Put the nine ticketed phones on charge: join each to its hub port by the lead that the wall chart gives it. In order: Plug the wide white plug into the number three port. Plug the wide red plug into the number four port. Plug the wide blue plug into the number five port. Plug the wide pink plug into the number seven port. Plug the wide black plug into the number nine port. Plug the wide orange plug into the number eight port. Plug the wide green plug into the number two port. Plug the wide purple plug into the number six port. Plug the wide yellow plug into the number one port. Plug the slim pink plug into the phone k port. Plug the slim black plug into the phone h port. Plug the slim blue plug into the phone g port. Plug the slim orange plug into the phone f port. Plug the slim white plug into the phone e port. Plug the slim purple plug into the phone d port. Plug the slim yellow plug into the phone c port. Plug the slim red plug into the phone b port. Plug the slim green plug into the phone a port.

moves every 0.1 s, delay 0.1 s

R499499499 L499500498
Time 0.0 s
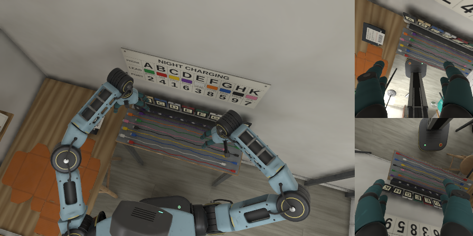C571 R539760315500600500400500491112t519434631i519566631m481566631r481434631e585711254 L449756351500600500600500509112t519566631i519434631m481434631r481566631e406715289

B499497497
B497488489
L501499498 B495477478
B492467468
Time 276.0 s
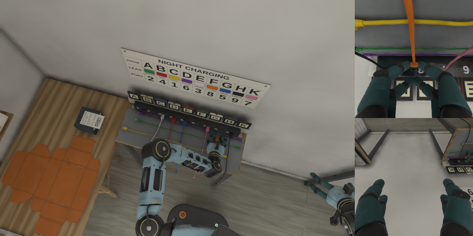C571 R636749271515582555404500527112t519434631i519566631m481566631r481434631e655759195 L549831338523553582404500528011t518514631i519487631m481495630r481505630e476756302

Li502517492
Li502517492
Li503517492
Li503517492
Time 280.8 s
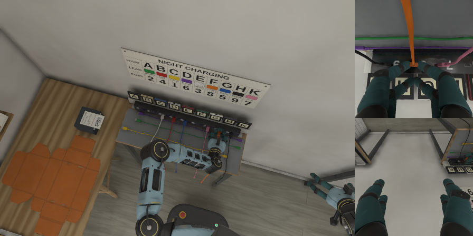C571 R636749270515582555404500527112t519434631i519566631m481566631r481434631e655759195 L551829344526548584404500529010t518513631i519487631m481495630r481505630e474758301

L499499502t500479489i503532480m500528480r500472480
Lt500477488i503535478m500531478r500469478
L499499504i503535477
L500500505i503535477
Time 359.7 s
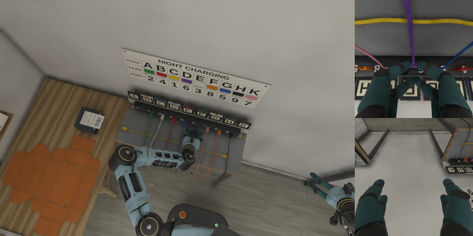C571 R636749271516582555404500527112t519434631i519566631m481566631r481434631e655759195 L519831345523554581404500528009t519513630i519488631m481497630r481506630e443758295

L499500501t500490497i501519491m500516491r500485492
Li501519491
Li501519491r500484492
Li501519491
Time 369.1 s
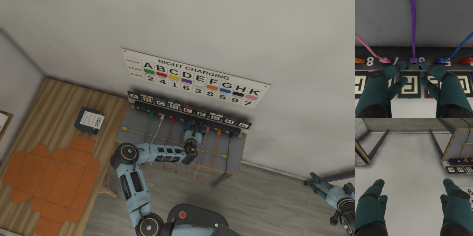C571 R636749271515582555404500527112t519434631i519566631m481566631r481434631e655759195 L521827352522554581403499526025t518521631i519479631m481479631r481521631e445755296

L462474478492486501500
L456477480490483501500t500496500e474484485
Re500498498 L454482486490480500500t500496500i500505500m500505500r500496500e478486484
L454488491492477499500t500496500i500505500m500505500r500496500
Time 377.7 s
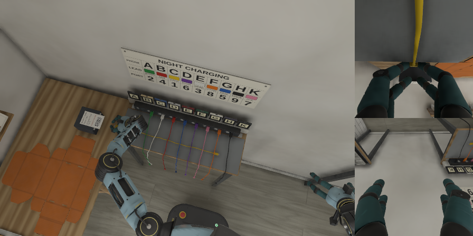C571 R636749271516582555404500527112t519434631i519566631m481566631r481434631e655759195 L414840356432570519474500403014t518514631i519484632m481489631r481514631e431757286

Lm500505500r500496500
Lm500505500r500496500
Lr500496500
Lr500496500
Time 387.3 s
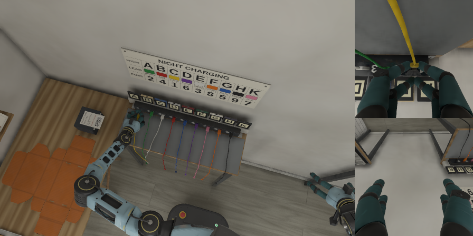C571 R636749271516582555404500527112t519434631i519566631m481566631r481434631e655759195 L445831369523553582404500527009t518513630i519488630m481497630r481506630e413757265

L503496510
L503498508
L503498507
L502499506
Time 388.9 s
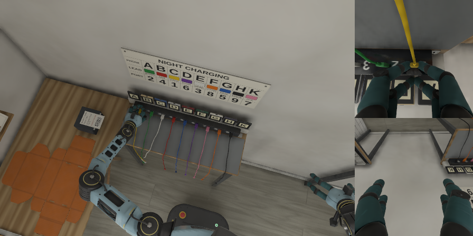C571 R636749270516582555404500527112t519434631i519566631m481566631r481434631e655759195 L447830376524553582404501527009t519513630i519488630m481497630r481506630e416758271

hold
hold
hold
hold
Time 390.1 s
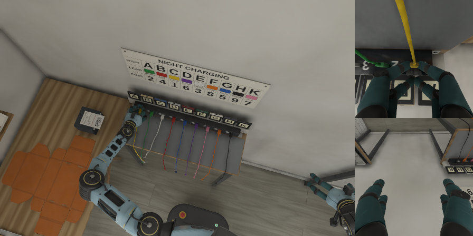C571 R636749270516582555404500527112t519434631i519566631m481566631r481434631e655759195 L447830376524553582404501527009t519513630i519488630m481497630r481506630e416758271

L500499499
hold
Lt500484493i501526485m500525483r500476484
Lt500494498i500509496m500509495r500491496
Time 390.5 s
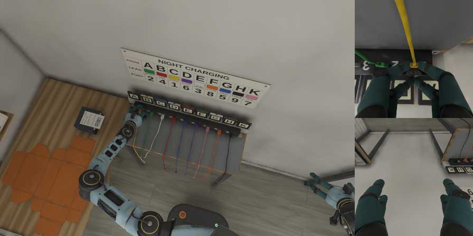C571 R636749271516582555404500527112t519434631i519566631m481566631r481434631e655759195 L447830376524553582404501527009t519513630i519488630m481497630r481506630e416758270

Lt500501500i500499500m500499500r500501500
Lt500503500i500497500m500497500r500503500
Lt500505500i500496500m500495500r500505500
Lt500508500i500493500m500486500r500511500
Lt500507501i500493501r500510501
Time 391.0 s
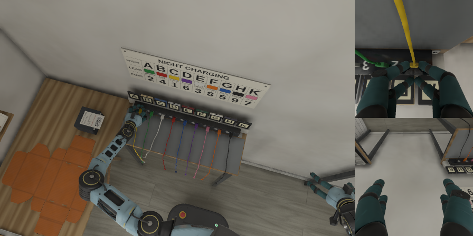C571 R636749271516582555404500527112t519434631i519566631m481566631r481434631e655759195 L447830376524552582404501527016t519516630i519485630m481493630r481509630e416758270

Lt500502501i500497501r500508501
Li500499501m500494501
Lr500503500
hold
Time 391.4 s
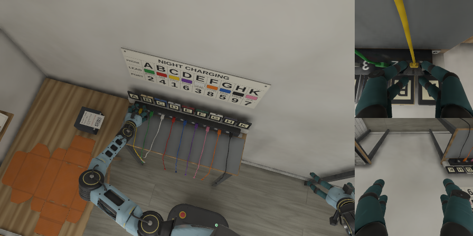C571 R636749271516582555404500527112t519434631i519566631m481566631r481434631e655759195 L447830376524552582404501527026t519521631i519479631m481481631r481519631e416758270

Lm500499500r500501500
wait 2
L499496496
L499491493
L497484488
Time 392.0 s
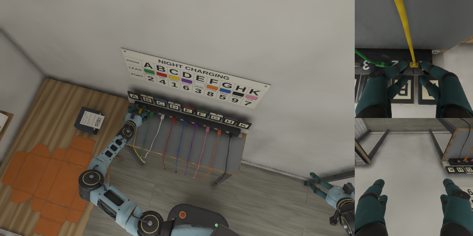C571 R636749271516582555404500527112t519434631i519566631m481566631r481434631e655759195 L447829376524552582404501527025t519521631i519479631m481479631r481520631e416758270

L496477483
L496470480499500500500
L498465477498499501500
L502460475496500501500e483498464
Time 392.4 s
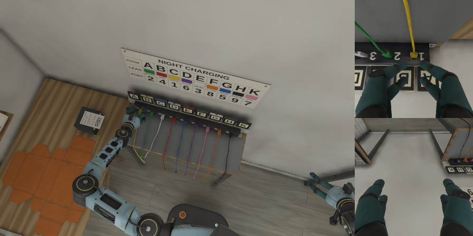C571 R636749271516582555404500527112t519434631i519566631m481566631r481434631e655759195 L446822371523552582404500527025t519521631i519479631m481479631r481520631e412753265

Re501499497 L507456472494501501500r500501500e485504461
L510452470493502501500e487503462
L509451470493503501500
L507456474494503502500
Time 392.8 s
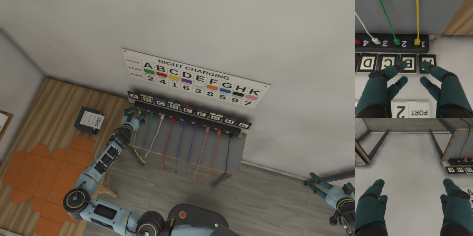C571 R636749271516582555404500527112t519434631i519566631m481566631r481434631e655759195 L447808363521557579403500525025t519521631i519479631m481479631r481521631e408753253

L505465480496502501500
L504476487496497496500
L505484492495491489500
L508487494493483479500
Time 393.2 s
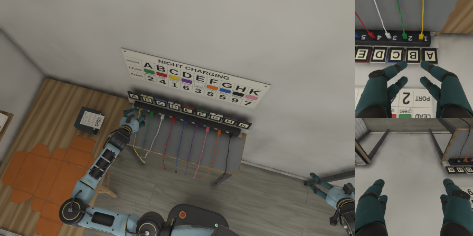C571 R636749271515582555404500527112t519434631i519566631m481566631r481434631e655758194 L449797357522561576403503525025t519521631i519479631m481479631r481521631e406754245

L510487494491475469500
L513484493490470462500
L514483493489467459500e501506500
L515483492488466458500e501504502
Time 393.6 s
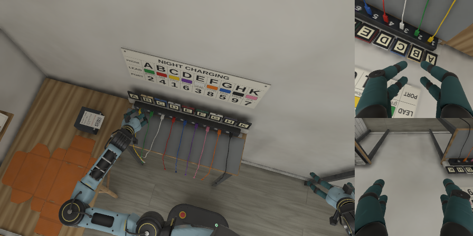C571 R636749271516582555404500527112t519434631i519566631m481566631r481434631e655758194 L452793355522561576407536497025t519521631i519479631m481479631r481521631e406754245

L515484493488465457500e501503503
L515484493488465457500e501503503
L515484493488465456500
L515483493488465456500
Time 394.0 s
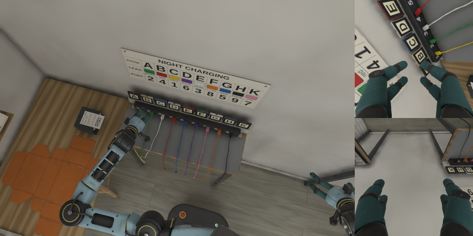C571 R636749271516582555404500527112t519434631i519566631m481566631r481434631e655758194 L457788353521562576441570460025t519521631i519479631m481479631r481521631e406755245

L515484492488465457500
L515484493488465457500
L515484493488465457500
L514484493488465457500
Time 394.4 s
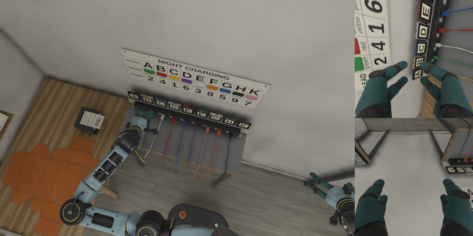C571 R636749271516582555404500527112t519434631i519566631m481566631r481434631e655758194 L461784351521562576490578439025t519521631i519479631m481479631r481521631e406755246

L514484493488465456500
L515483492488465456500
L515484492488465457500
L515484492488465457500
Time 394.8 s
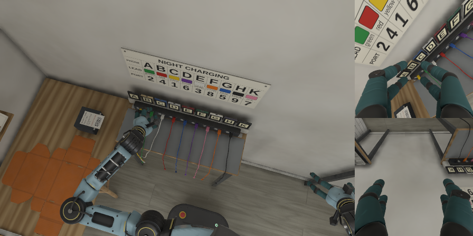C571 R636749271516582555404500527112t519434631i519566631m481566631r481434631e655758194 L466778349521562576556556438025t519521631i519479631m481479631r481521631e406754248

L514484493488465457500
L513485494489468461500
L511488495491474468500
L507491496494482478500
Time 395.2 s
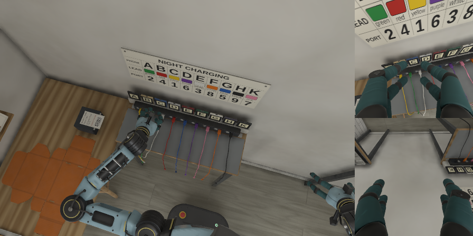C571 R636749271516582555404500527112t519434631i519566631m481566631r481434631e655758194 L471773347521562575591515462025t519521631i519479631m481479631r481521631e407753250

hold
hold
hold
hold
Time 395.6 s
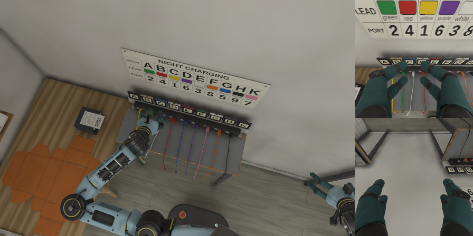C571 R636749271516582555404500527112t519434631i519566631m481566631r481434631e655758194 L472772346521562575596500472025t519521631i519479631m481479631r481521631e407752252

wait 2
B497496500
B489487500
B479476500
L504496493 B471467499
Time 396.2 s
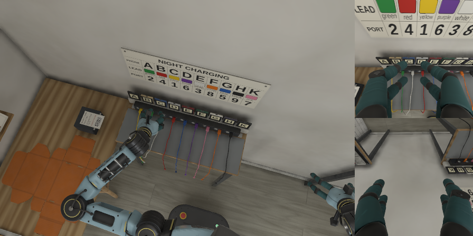C571 R637749270516582554404500527112t519434631i519566631m481566631r481434631e656759192 L473773345522562575596500473025t519521631i519479631m481479631r481521631e409752249

B465460499
B462456499
B463457499
B467461499
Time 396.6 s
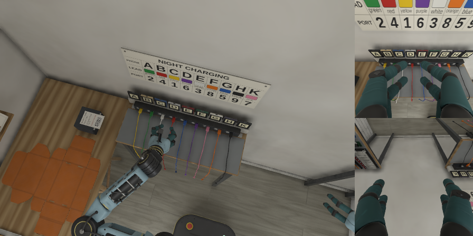C571 R650749249516582555404500528112t519434631i519566631m481566631r481434631e668759173 L486771325522562576596500472025t519521631i519479631m481479631r481521631e421752230

B472468500
B480477500
B490488500
hold
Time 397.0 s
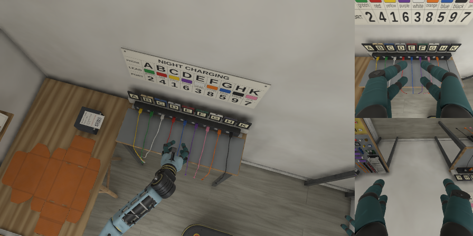C571 R661749234515582555404499528112t519434631i519566631m481566631r481434631e679758157 L497771310522562576596501472025t519521631i519479631m481479631r481521631e431752215

hold
hold
hold
hold
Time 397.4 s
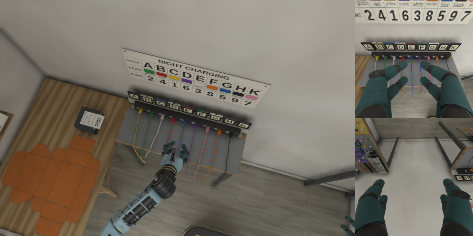C571 R661749233516582555404500528112t519434631i519566631m481566631r481434631e679758156 L497772310522562575596500472025t519521631i519479631m481479631r481521631e432752214

hold
hold
hold
R499500500
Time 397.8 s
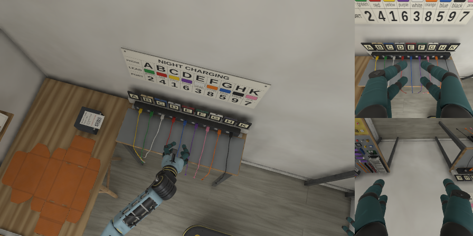C571 R661749232516582555404500528112t519434631i519566631m481566631r481434631e679759156 L497772309522562575596500472025t519521631i519479631m481479631r481521631e432752214

R499503498e500504500 L499503499e500504500
R500509498e500509500 L500508498e500509500
R500516498e500516500 L500516498e500517500
R500524499e500524500 L500523499e500523500
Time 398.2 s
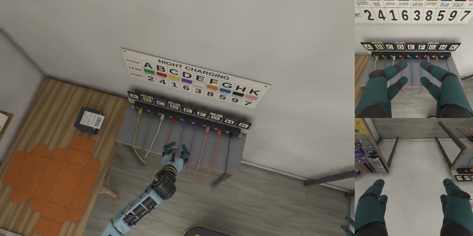C571 R661750233516582555404500528112t519434631i519566631m481566631r481434631e679760156 L497773309522562575596500472025t519521631i519479631m481479631r481521631e432753214

R500530499e499532502 L500530499e500527500
R500533499e499537503 L500533499e500528499
R500532499e499535502 L500532499e500528499
R500528498e500530501 L500528499e500527500
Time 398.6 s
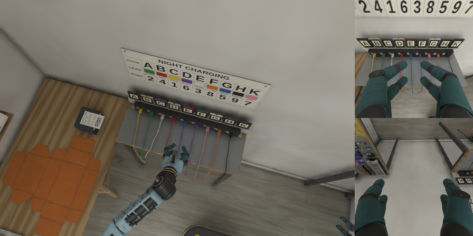C571 R661759233516582555404500527112t519434631i519566631m481566631r481434631e679769157 L497782309522562575596500472025t519521631i519479631m481479631r481521631e432761214

R499527498e500527500 L500526499e500528500
R499526499e500525499 L500525499e500527501
R500525499e500525500 L499524499e500525500
R500524499e500524500 L499524499e500524500
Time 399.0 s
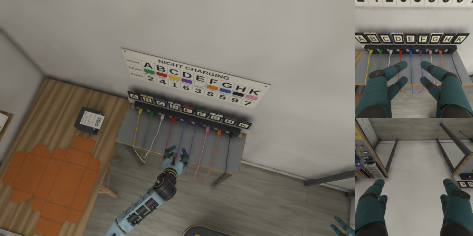C571 R661767232516582555404500528112t519434631i519566631m481566631r481434631e679778157 L497790309522562575596500472025t519521631i519479631m481479631r481521631e432770214

R500524499e500524500 L500524499e500524500
R500524499e500524500 L500523499e500524500
R500523499e500523500 L500523499e500523500
R500522499e500522500 L500523499e500523500
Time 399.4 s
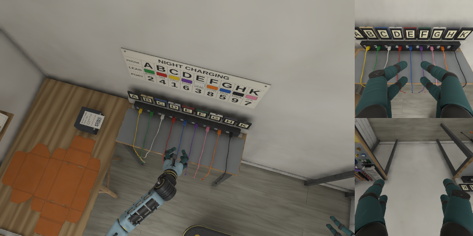C571 R661776233516582555404500528112t519434631i519566631m481566631r481434631e679786157 L497798309522562575596500472025t519521631i519479631m481479631r481521631e432777214

R499521499e500521500 L500522499e499522501
R499521498e501520499 L500520499e500522500
R499524498e501523499 L500523499e500524500
R500526499e501525499 L500526499e500528500
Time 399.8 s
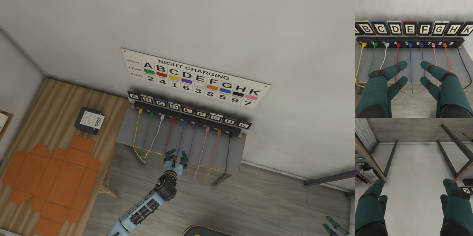C571 R661783233516582555404500528112t519434631i519566631m481566631r481434631e679793157 L497806309522562575596500472025t519521631i519479631m481479631r481521631e432784214

R500525499e501523498 L500525499e500530501
R500520499e501517497 L499520499e500526501
R500513499e501511497 L499512499e501516501
R500506499 Le500508500
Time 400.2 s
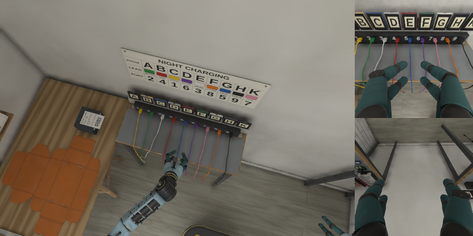C571 R661790233516582555404500528112t519434631i519566631m481566631r481434631e679800157 L497813309522562575596500472025t519521631i519479631m481479631r481521631e432793214

hold
L500501499
hold
hold
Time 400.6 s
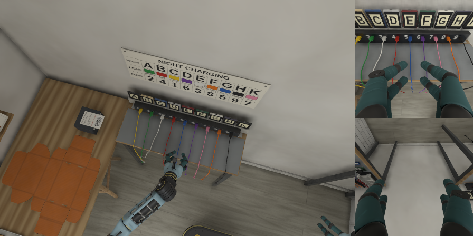C571 R661792233516582555404500528112t519434631i519566631m481566631r481434631e680802156 L497815309522562575596500472025t519521631i519479631m481479631r481521631e432795214

L500500498
L502502496498500501500
L504505492495500501500
L508510485490500503500
L512515478486500504500
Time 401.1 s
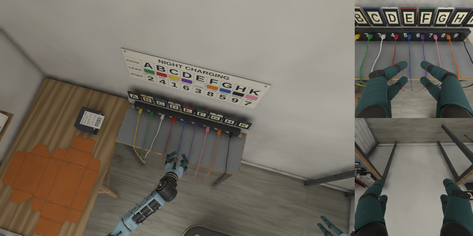C571 R661792233516582555404500528112t519434631i519566631m481566631r481434631e680802156 L498816307521564573596500472025t519521631i519479631m481479631r481521631e432795215

L516519471481500505500
L519522466478500506500
L520524464476500507500
L521525463475500507500
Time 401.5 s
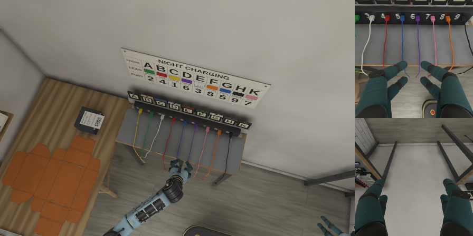C571 R661793233516582555404500528112t519434631i519566631m481566631r481434631e680802156 L503823298517579559596500472025t519521631i519479631m481479631r481521631e433792219

L521526463475500507500
L520527463475500507500
L519531466478500507500
L517537470482500505500e515491523
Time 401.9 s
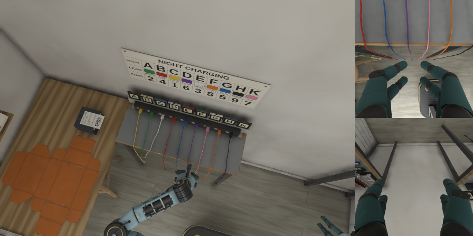C571 R661793233516582555404500528112t519434631i519566631m481566631r481434631e680802156 L509830288511591539596500473025t519521631i519479631m481479631r481521631e437788227

L513547477488500503500
L509556483494500501500
L506564489500500500500
L504569492503500499500
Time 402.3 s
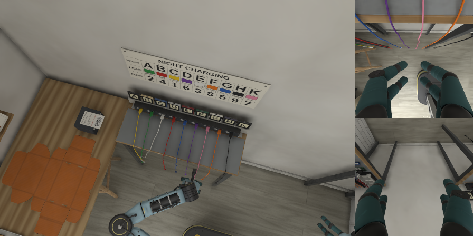C571 R661793233516582555404500528112t519434631i519566631m481566631r481434631e679802156 L514847280507597524596500473025t519521631i519479631m481479631r481521631e441787233

L503572494505500498500
L503573495507501497500
L503573497509501497500
L503571499512501496500e508529508
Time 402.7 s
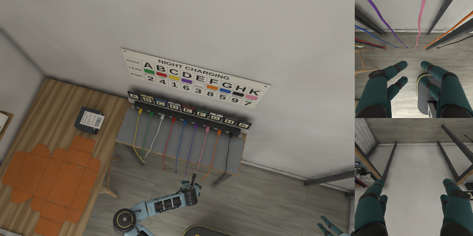C571 R661793233516582555404500528112t519434631i519566631m481566631r481434631e679802156 L515867279507596528596501473025t519521631i519479631m481479631r481521631e443792236

L503564501513501496500e508533506
L502556502513500495500e506535501
L503549503514501495500e503541493
L503546505514501495500e501550483
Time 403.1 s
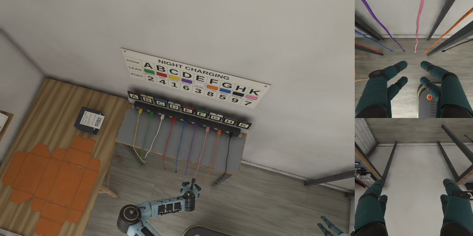C571 R661793233516582555404500528112t519434631i519566631m481566631r481434631e679802156 L516890280511591541596501473025t519521631i519479631m481479631r481521631e446801239

L503545506515501495500e500557473
L501546507515500495500e502560465
L499550509516499495500e507563459
L499556511517499496500e514565453
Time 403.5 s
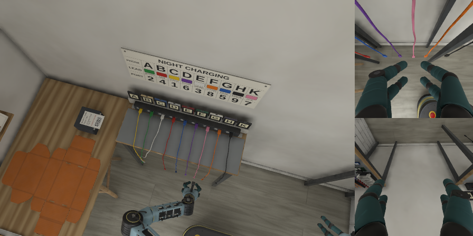C571 R661793233516582555404500528112t519434631i519566631m481566631r481434631e679802156 L518904282517583554596499472025t519521631i519479631m481479631r481521631e446818233

L498557510515499496500e521562452
L497554509513499497500e525555454
L496544506510499498500e524543462
L496533504507499499500e521531471
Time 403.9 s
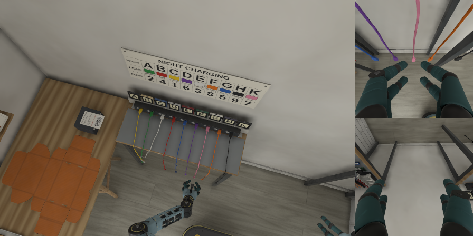C571 R661793233516582555404500528112t519434631i519566631m481566631r481434631e679802156 L519921286520573565596499472025t519521631i519479631m481479631r481521631e452837220

L497521502
L497511501503500500500
hold
hold
